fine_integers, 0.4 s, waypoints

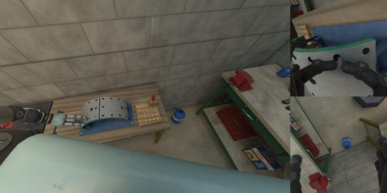R 358 -490 1360, 0 0 -100, 0 100 0, 126, tips 0 -75 145, 23 74 147, 0 74 147, -23 74 147. L 292 494 967, 23 -62 -75, -2 77 -64, 6, tips 0 14 128, 23 -78 145, 0 -10 131, -23 -78 145. Base. Head 10 56. Camera 124 14 1652, 55 10 -83, 17 -98 0
35840,-48983,136014,-7,-31398,7,12610,0,-7532,14508,2303,7365,14673,0,7365,14673,-2303,7365,14673,29177,49395,96653,-1464,27497,-9930,567,0,1355,12847,2303,-7774,14536,0,-982,13112,-2303,-7791,14500,0,0,0,1738,9777

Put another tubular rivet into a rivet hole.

35807,-48948,136033,3,-31411,-10,12610,0,-7528,14510,2303,7360,14675,0,7361,14675,-2303,7360,14675,29284,49084,96654,-1408,27530,-9900,0,0,1055,12647,2303,-7766,14542,0,-282,12712,-2303,-7868,14508,1,-26,-7,1715,9779
